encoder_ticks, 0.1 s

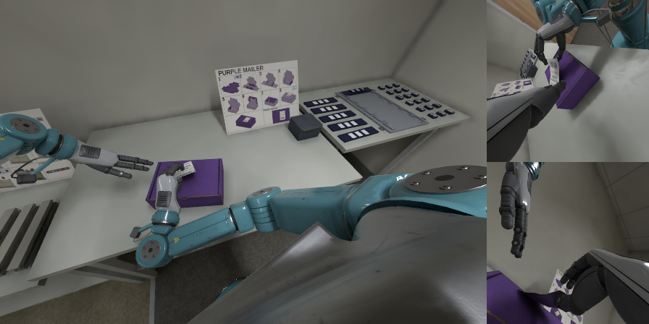R joints 45 -4 -83 77 -63 -115 88, 510 -35 137, 72 -51 -46, 38 -27 89, 22, tips 15 24 124, 21 61 126, 4 61 125. L joints 98 16 -112 41 -41 62 73, 646 135 125, 34 4 -94, 35 92 16, 30, tips 55 -104 74, 27 -144 97, 4 -154 102. Torso joints 288. Base. Head -33 50. Camera 140 -42 559, 54 -35 -77, -54 -84 0
2561,1998,1106,2929,1330,743,3054,22,15,24,124,21,61,126,4,61,125,3159,2228,768,2509,1577,2755,2877,30,55,-104,74,27,-144,97,4,-154,102,288,0,0,2048,1673,2617

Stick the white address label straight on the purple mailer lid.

2555,1997,1104,2924,1329,744,3060,21,15,26,124,21,61,126,4,61,126,3159,2227,769,2509,1577,2755,2877,30,56,-104,75,27,-144,97,4,-154,102,288,0,0,2048,1673,2617
